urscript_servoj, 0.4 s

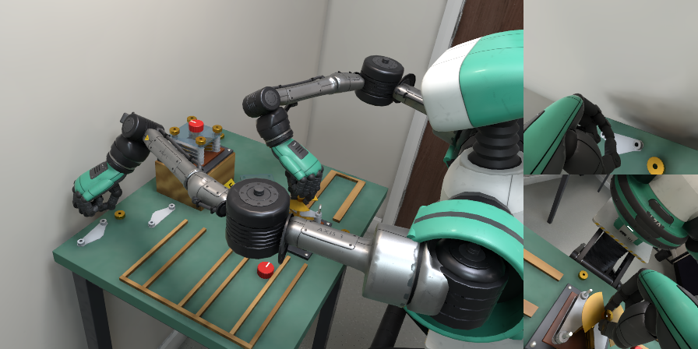R joints 109 22 -91 89 132 -103 -106, 400 -18 100, -3 2 -100, -100 3 3, 3, tips 15 34 125, 16 60 126, 7 45 62, -10 43 56, -22 42 51. L joints 102 12 -90 37 54 -80 77, 756 216 47, 0 0 -100, -65 -76 0, 0, tips 17 -39 106, 19 -51 107, 7 -43 68, -10 -41 61, -21 -40 55. Torso joints 166. Base. Camera 127 748 709, 36 -74 -57, -87 -48 8
servoj([1.8942, 0.3763, -1.5824, 1.5495, 2.3070, -1.8003, -1.8542]) # right
rq_move(247) # right
set_thumb([0.015, 0.034, 0.125]) # right
set_index([0.016, 0.060, 0.126]) # right
set_middle([0.007, 0.045, 0.062]) # right
set_ring([-0.010, 0.043, 0.056]) # right
set_little([-0.022, 0.042, 0.051]) # right
servoj([1.7773, 0.2147, -1.5696, 0.6381, 0.9340, -1.3876, 1.3474]) # left
rq_move(255) # left
set_thumb([0.017, -0.039, 0.106]) # left
set_index([0.019, -0.051, 0.107]) # left
set_middle([0.007, -0.043, 0.068]) # left
set_ring([-0.010, -0.041, 0.061]) # left
set_little([-0.021, -0.040, 0.055]) # left
set_torso([0.166])
set_base([0.000, 0.000, 0.0000])

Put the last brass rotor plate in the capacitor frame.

servoj([1.8778, 0.3767, -1.5874, 1.5513, 2.2907, -1.7898, -1.8615]) # right
rq_move(255) # right
set_thumb([0.016, 0.047, 0.121]) # right
set_index([0.018, 0.048, 0.122]) # right
set_little([-0.021, 0.041, 0.052]) # right
rq_move(254) # left
set_thumb([0.018, -0.040, 0.105]) # left
set_index([0.019, -0.050, 0.106]) # left
set_middle([0.007, -0.043, 0.069]) # left
set_base([0.000, 0.000, 0.0001])
